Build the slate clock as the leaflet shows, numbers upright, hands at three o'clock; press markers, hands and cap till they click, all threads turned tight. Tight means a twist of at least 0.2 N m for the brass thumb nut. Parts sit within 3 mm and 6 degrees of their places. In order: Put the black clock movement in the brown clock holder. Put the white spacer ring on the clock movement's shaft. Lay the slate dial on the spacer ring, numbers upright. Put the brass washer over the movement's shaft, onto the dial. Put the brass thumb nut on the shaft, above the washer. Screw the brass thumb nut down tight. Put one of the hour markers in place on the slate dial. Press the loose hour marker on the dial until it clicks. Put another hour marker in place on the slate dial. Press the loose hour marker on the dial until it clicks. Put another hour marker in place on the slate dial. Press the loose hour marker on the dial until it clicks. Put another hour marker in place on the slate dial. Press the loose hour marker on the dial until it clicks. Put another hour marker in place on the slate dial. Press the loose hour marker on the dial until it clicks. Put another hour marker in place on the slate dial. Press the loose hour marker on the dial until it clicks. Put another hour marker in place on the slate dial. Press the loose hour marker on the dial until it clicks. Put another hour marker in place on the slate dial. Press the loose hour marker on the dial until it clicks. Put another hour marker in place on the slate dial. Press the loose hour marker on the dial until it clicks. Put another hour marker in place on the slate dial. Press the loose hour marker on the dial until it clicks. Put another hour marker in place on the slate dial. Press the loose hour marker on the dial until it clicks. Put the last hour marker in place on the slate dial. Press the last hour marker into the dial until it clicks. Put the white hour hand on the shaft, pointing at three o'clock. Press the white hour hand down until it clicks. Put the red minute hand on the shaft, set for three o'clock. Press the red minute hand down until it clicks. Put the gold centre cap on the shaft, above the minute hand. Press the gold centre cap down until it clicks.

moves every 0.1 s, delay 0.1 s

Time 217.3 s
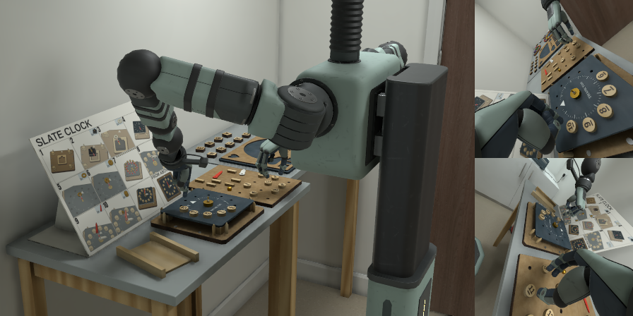C520 R525669685500600499407499462030t512518605i520561606m505560605r492534555e607595718 L467666639500600500485500401000t518463567i514459605m505464562r492466555e455572561

R503517501501494500500
R501508500e485484505
R501502499
hold
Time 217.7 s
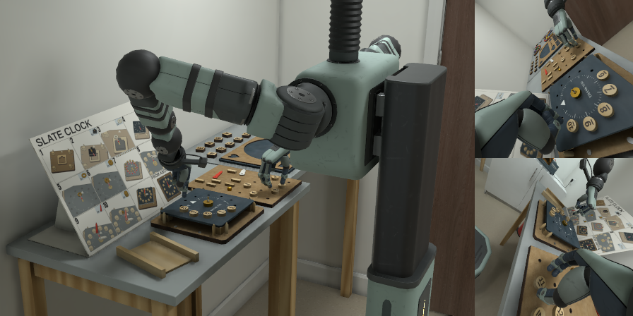C520 R525675687500600500411500455030t512518605i520561606m505560605r492534555e603591719 L467666639500600500485500401000t518463567i514459605m505464562r492466555e455572561

hold
hold
hold
R500498498 L499500498
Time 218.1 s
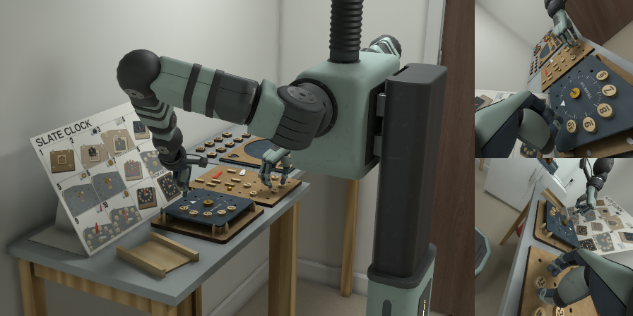C520 R526676686500600500410500456030t512518605i520561606m505560605r492534555e603591719 L467666639500600500485500401000t518463567i514459605m505464562r492466555e455572561

R500498498 L499500497
hold
hold
R502504499 L501509499
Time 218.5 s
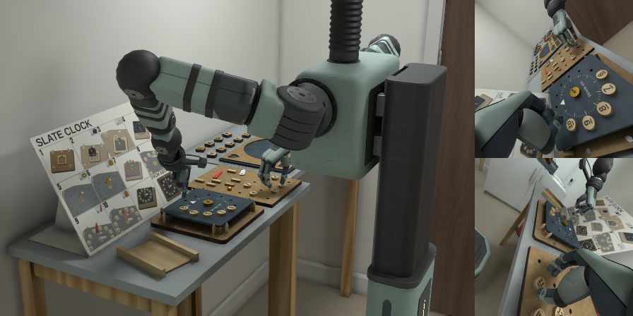C520 R525675686500600500410500456030t512518605i520561606m505560605r492534555e603590720 L467666639500600500485500401000t518463567i514459605m505464562r492466555e455572561

R502510500 L501518500
R501511500 L500518499
R501509500 L500512499
R501506499 L501510499
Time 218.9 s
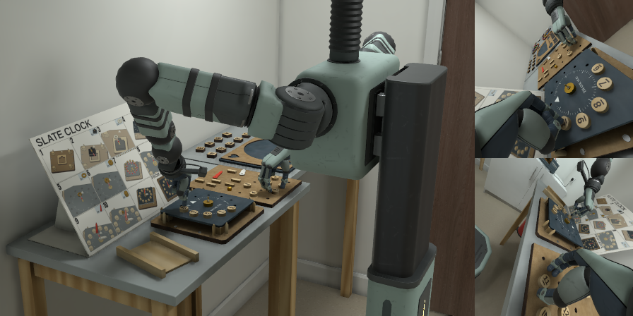C520 R526679687500600500410500456030t512518605i520561606m505560605r492534555e599589721 L467673639500600500485500401000t518463567i514459605m505464562r492466555e454576563

R501503498 L501511498
L501511496
hold
Li499495502
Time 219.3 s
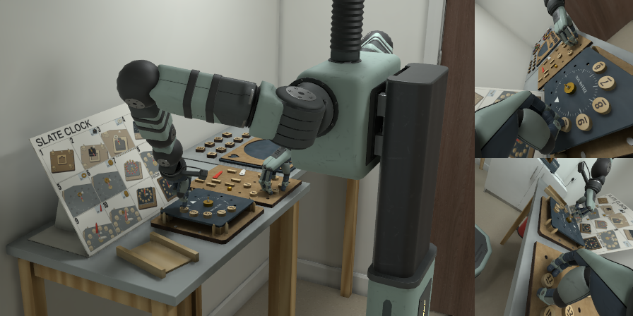C520 R526681686500600500410500456030t512518605i520561606m505560605r492534555e597588721 L467673640500600501485501401000t518463567i515464603m505464562r492466555e454578564

Rt500503500i500497500m500499501
R500500499t500506500i500494500m500496501 Li499494502
Rt500506500i500494500 Li499493502
Rt500505500i500493500m500495500 Li499494502
Rt500505500m500494500
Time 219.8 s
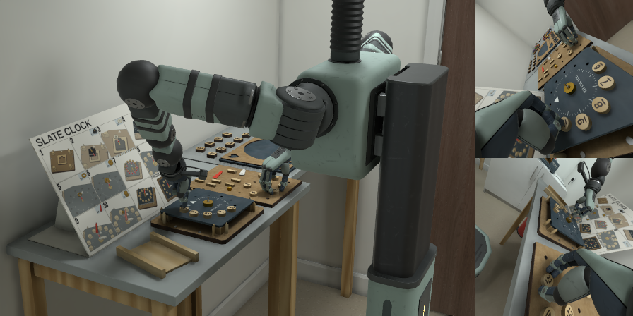C520 R526681686500600500410500456022t512522605i520556606m505558606r492534555e597588721 L467674640500600501485501401000t518463567i515464603m505464562r492466555e454578564

Rt500504499i499497499m500497499 Li499494502
Rt501507498i499496498m500497498r500500498
Li499493502
R500499500t501508498i500496499m500496499r500500497 L501509495
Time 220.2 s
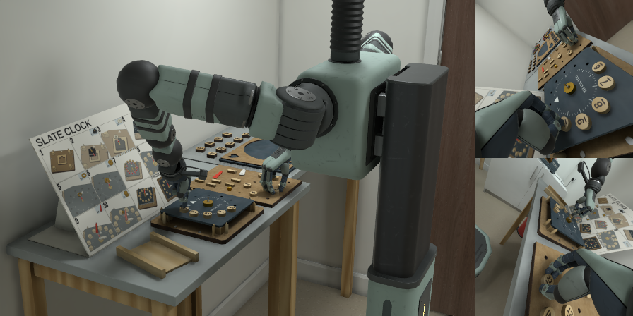C520 R526681686500600500410500456016t513525605i520552605m505555605r492534555e597588721 L467673640500600501485501401000t518463567i515464603m505464562r492466555e454578564

R500496500t500505499i500497500m500497500 L501503495i499492503
R500492499r500500498 L501495495i499491503
R500485499500501500500m500496499 L500487496i498491503
R500479498500502500500r499501499 L499480496i499496501
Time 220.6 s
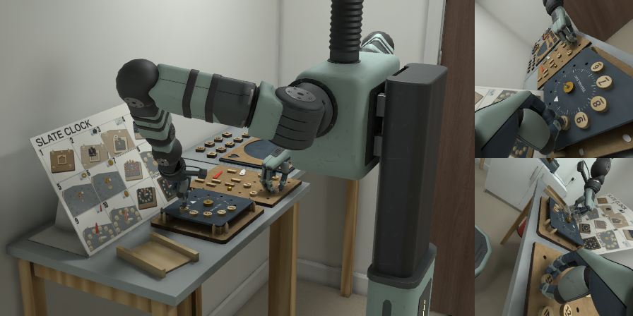C520 R526679687500600500410500456015t513525604i520552606m505555606r492534552e599589721 L467673639500600500485500401000t518463567i515459605m505464562r492466555e454576563

R496470495500505501500 L494479489i500502499
R491465492501508500500e505500498 L487482482i501504499
R483474489501508499500e473469510 L482490478
R476488485501506499500 L479496476
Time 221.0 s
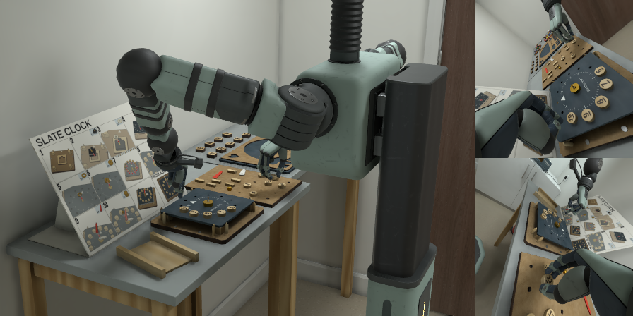C520 R523667685499600500407499463015t513525605i520552606m506555606r491534551e606593718 L464665635500600500485500401000t518463567i514460605m505464562r492466555e456570557

R471495481500506500500 L479499477
R466497479500507500500 L480500476e501504478
R461498475500508500500r500500499 L481499475
R458499472500509501500 L483499477
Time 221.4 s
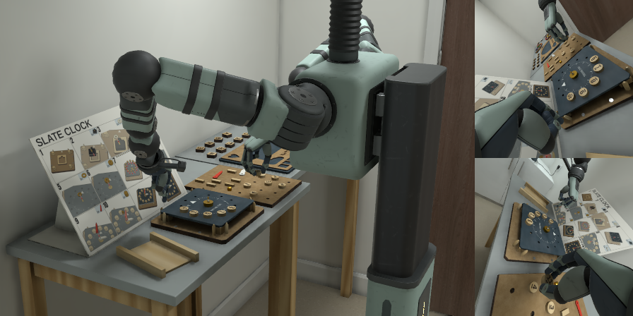C520 R511664678501600500404501472015t513525605i520552606m506555606r491535551e579575722 L455664625500600500485500401000t518463567i515459605m505464562r492466555e456570547

R457499472500509501500t501507498 L486499482
R457499472500509501500i499497499m500496498 L492500489
R457500473500510500500r500501499
R458500474500510500500
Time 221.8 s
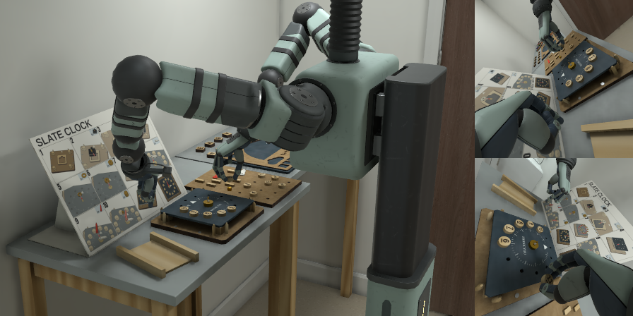C520 R492664665500600500401500485015t513526604i520552606m506555606r491535550e546567712 L448664617500600500485500401000t518463567i515459605m505464562r492466555e457570541

R458499473500509501500t500506499 L502499500
R459500473500509501500t500505499i500499500
R462503476501509500500
R472508482501509500500r500499501
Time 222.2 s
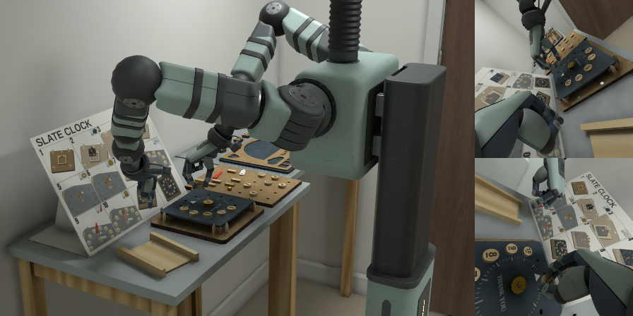C520 R473664653500600500400500499015t513525605i520551605m506554605r491535549e524565694 L448664617500600500485500401000t518463567i515459605m505464562r492466555e457570541

R483513489500509501500i500498499m499497499
R493514495500508501500
R499512499500506501500
R501507501
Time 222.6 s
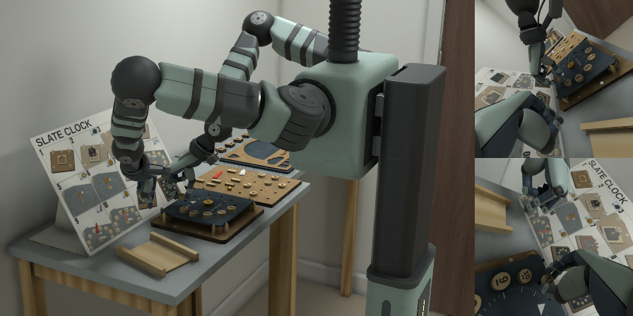C520 R464669647500600500401500512015t513525605i520552605m505554605r491535550e515570683 L448664617500600500485500401000t518463567i515459605m505464562r492466555e457570541

hold
hold
hold
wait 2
R502500502 L502499502
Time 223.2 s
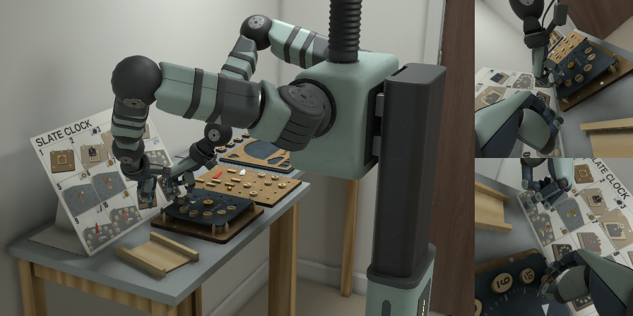C520 R463671647500600500401500515015t513525605i520552605m505554605r491535550e514572682 L448664617500600500485500401000t518463567i515459605m505464562r492466555e457570541

hold
hold
hold
R501501499500498500500
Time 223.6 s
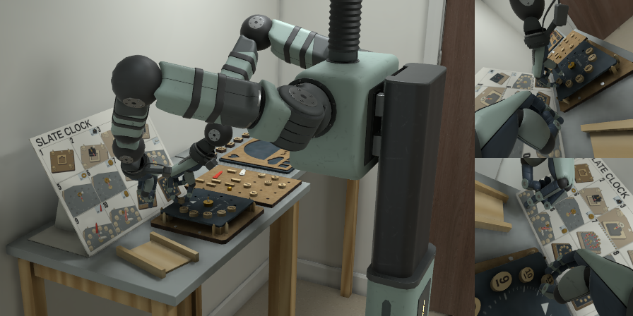C520 R464671647500600500401500515015t513525605i520552605m505554605r491535550e514572683 L449664618500600500485500401000t518463567i515459605m505464562r492466555e457570541

R500503499499495500500
R501504500
R502504501
R502503500
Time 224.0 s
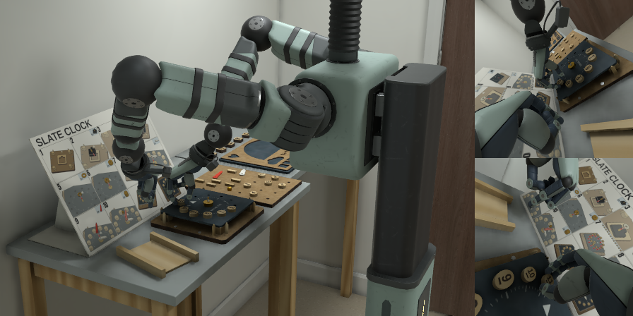C520 R463673647500600499401500511015t513525605i520552605m505554605r491535550e514573684 L449664618500600500485500401000t518463567i515459605m505464562r492466555e457570541

R501501500
hold
hold
R501501500
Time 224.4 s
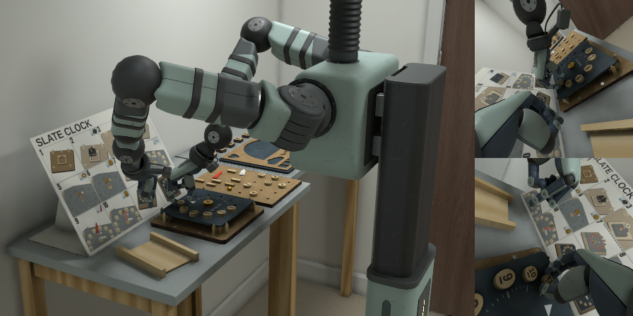C520 R463674647500600499401500511015t513525605i520552605m505554605r491535550e514574684 L449664618500600500485500401000t518463567i515459605m505464562r492466555e457570541

R501502500t499504499m500498500
Rt500501500i500499500m500499500
Rt500499500i500501500m500501500
hold
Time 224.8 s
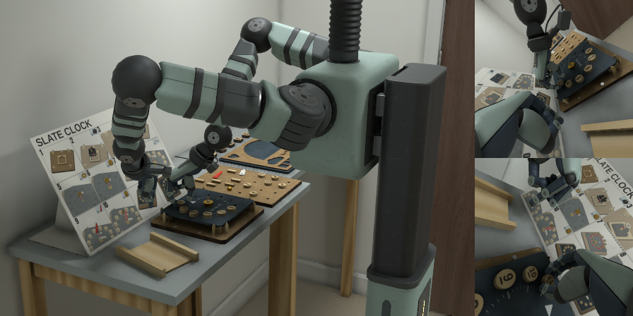C520 R463674647500600499401500511017t512524605i521552605m505555605r491535550e514574684 L449664618500600500485500401000t518463567i515459605m505464562r492466555e457570541

Rt500499500i500502500m500501500
Rt500499500i500502500m500502500
Rt500496500i500504500m500504500
Rt500495500i500504500m500505500
Rt500494500m500503500
Ri500502500m500502500
